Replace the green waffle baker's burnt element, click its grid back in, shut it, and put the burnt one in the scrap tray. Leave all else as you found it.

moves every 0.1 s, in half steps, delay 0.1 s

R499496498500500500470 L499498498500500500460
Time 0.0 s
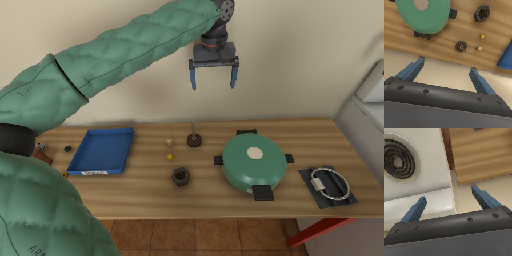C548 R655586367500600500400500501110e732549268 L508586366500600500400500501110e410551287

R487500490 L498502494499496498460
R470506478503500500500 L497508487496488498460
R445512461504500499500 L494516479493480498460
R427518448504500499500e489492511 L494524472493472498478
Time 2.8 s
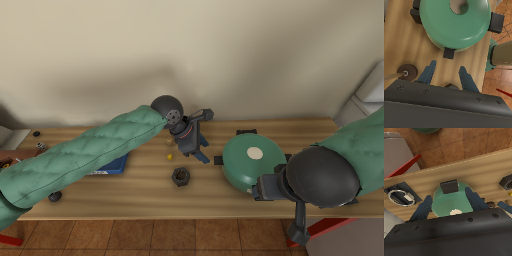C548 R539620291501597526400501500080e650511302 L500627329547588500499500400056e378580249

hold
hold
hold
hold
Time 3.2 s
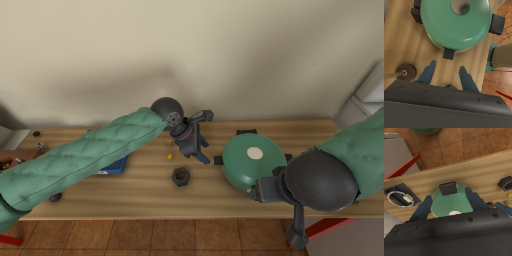C548 R539620291500597526400500500080e650512302 L500627329547588500500500400056e378580249

hold
R503494498 L500494497
hold
hold
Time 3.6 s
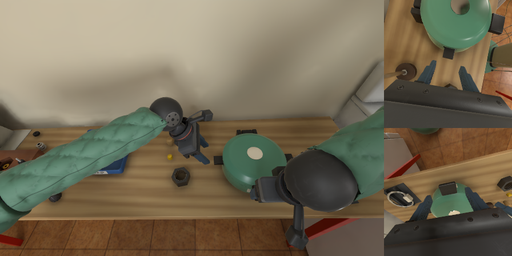C548 R539619291500597526400500500080e650511302 L500627329547588500500500400056e378580249

hold
R500500497
R501512502
R502526506500502500500
R503540508
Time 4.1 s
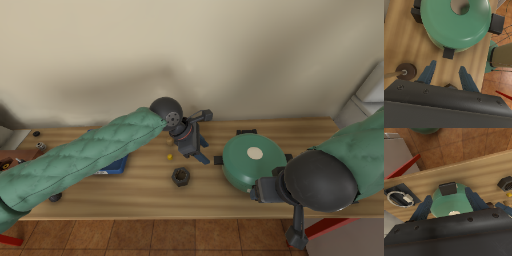C548 R539621292500597526400500500080e649513303 L500627329547588500500500400056e378580249

R503550510
R501554512
R503550510e475526524
R503542508
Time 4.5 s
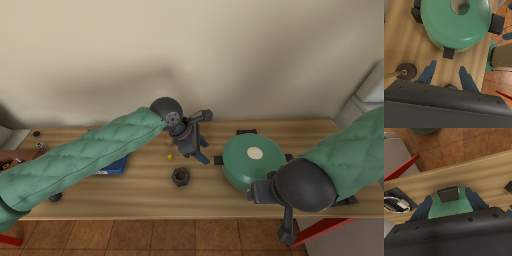C548 R539632294501597526400500501080e645518308 L500627329547588500500500400056e378580249

R502530506500502500500
R502516503
hold
hold
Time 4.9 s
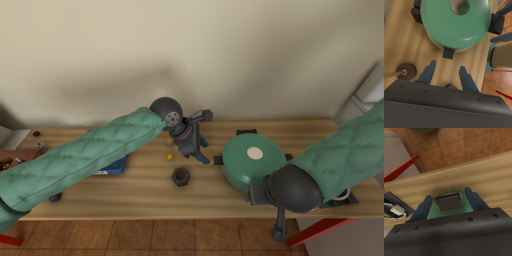C548 R540638296501597525400501502080e643520310 L500627329547588500500500400056e378580249

R502496499501500502472
hold
hold
hold
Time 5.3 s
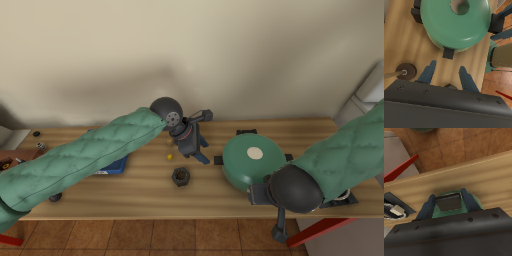C548 R540638296500597526400500502056e643520310 L500627329547588500500500400056e378580249

R500494497
R502474499500500500496
R501448502
R500420510
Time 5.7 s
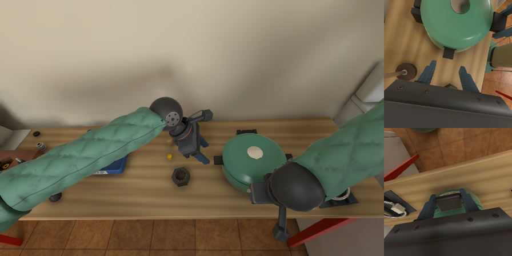C548 R540634296500597525400500501056e646518308 L500627329547588500500500400056e378580249

R500398520e540470467
R502390532
R502388542
R500398553
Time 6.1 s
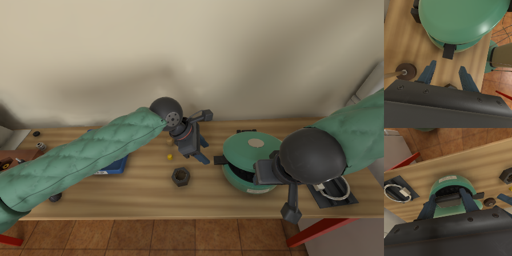C548 R540612302500597525400500501056e657513301 L500626329547588500500500400056e378580249

R500402563e527490482
R500408573
R501414580
R501426587
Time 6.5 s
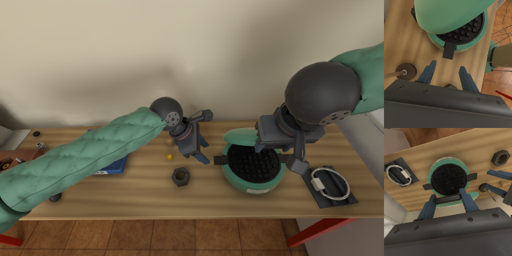C548 R540593316500597525400500501056e663512298 L500626329547588500500500400056e378580249

R502432594e500508507
R502442602e493510510
R502452604e486514518 L503500498
R501464610e482520526 L512508499
